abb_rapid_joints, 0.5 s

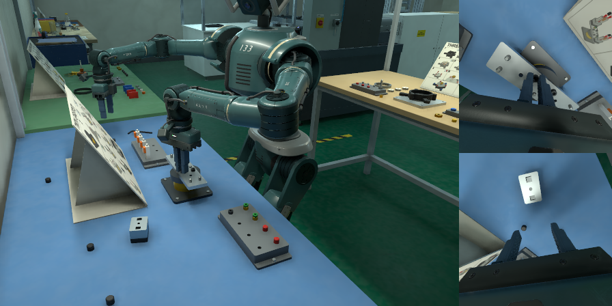R joints 87 54 -89 83 -92 88 -121, 523 -338 106, 0 1 -100, -50 -87 -1, 58. L joints 81 53 -88 119 83 -88 95, 392 200 85, 0 0 -100, 49 -87 0, 11. Torso joints 421. Base. Camera 660 1095 556, -38 -82 -42, -91 42 1
T_ROB_R: MoveAbsJ [86.6,53.7,-88.6,82.6,-91.6,87.9,-121.1], vmax, fine, tool0;
T_ROB_R: g_MoveTo 58.5;
T_ROB_L: MoveAbsJ [81.3,53.0,-88.0,118.7,83.1,-88.2,95.3], vmax, fine, tool0;
T_ROB_L: g_MoveTo 10.7;
Set_torso [420.5];
Set_base [0.0,0.0,0.0];

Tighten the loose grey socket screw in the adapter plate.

T_ROB_R: MoveAbsJ [86.6,53.7,-88.6,82.7,-91.6,87.9,-121.1], vmax, fine, tool0;
T_ROB_L: MoveAbsJ [82.6,52.9,-89.6,118.7,83.5,-87.7,34.2], vmax, fine, tool0;
T_ROB_L: g_MoveTo 0.0;
Set_base [-0.2,0.2,0.0];
